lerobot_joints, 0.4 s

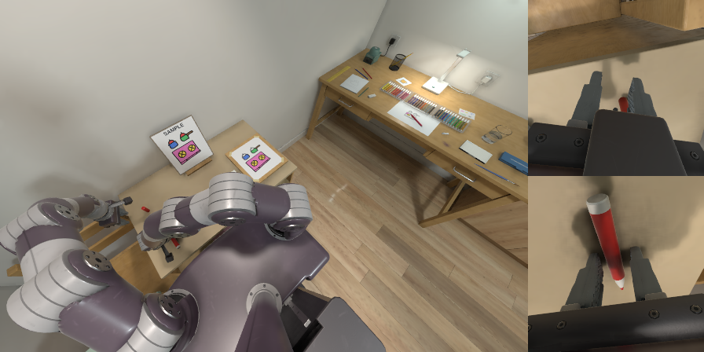R joints -55 55 55 34 -28 29 77, 388 184 16, 28 1 -96, -4 100 -1, 34. L joints 11 56 31 56 -1 29 61, 570 290 74, 15 3 -99, 93 -33 13, 34. Torso joints 783. Base. Camera -8 -41 861, 36 -32 -87, -66 -75 0
{"right_j1.pos": -54.6, "right_j2.pos": 55.3, "right_j3.pos": 54.7, "right_j4.pos": 34.1, "right_j5.pos": -28.5, "right_j6.pos": 28.7, "right_j7.pos": 76.6, "right_grip.pos": 36, "left_j1.pos": 10.9, "left_j2.pos": 55.8, "left_j3.pos": 30.8, "left_j4.pos": 55.9, "left_j5.pos": -0.8, "left_j6.pos": 28.7, "left_j7.pos": 60.5, "left_grip.pos": 36, "t1.pos": 782.9, "forward.pos": 0.0, "left.pos": 0.0, "turn_left.pos": 0.0}

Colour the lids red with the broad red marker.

{"right_j1.pos": -54.6, "right_j2.pos": 55.6, "right_j3.pos": 54.4, "right_j4.pos": 34.0, "right_j5.pos": -28.3, "right_j6.pos": 28.8, "right_j7.pos": 76.4, "right_grip.pos": 0, "left_j1.pos": 10.9, "left_j2.pos": 55.9, "left_j3.pos": 30.7, "left_j4.pos": 55.9, "left_j5.pos": -0.8, "left_j6.pos": 28.8, "left_j7.pos": 60.5, "left_grip.pos": 36, "t1.pos": 782.7, "forward.pos": 0.0, "left.pos": -0.2, "turn_left.pos": 0.0}
